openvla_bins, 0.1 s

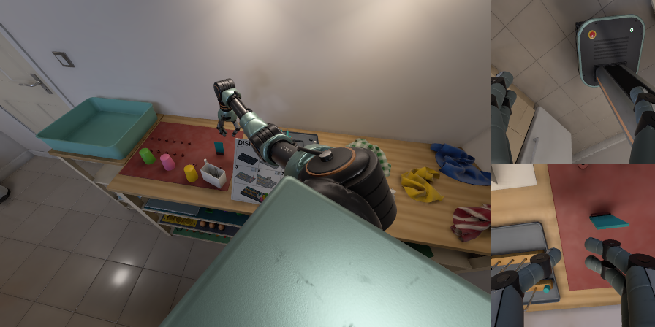R -84 -154 861, 0 63 78, -97 -18 15, 26, tips 0 -22 146, 12 21 146, -12 21 147. L -238 630 434, 6 63 77, 75 -54 38, 126, tips 0 75 145, 12 -74 147, -12 -74 147. Base. Head -50 51. Camera 1602, 0 -63 -78

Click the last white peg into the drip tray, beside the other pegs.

115 136 121 128 123 122 52 128 128 128 128 128 128 128 128 128 128 128 128 128 128 128 255 128 128 128 128 128 128 128 128 128 128 128 128 128 128
